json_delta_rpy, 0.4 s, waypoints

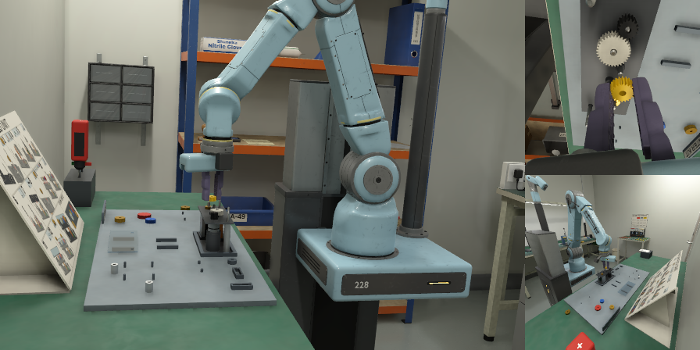R 70 -352 123, 0 0 -100, 34 -94 0, 16. Base. Camera 1244 -527 383, -96 23 -18, 22 97 6

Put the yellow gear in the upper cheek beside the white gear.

{"arm": {"position": {"x": 1.3, "y": 0.3, "z": -3.3}, "rotation": {"roll": 0.1, "pitch": -0.1, "yaw": 0.0}, "grip": 0.13}, "base": {"forward": 0.3, "left": 0.2, "turn_left": 0.0}}
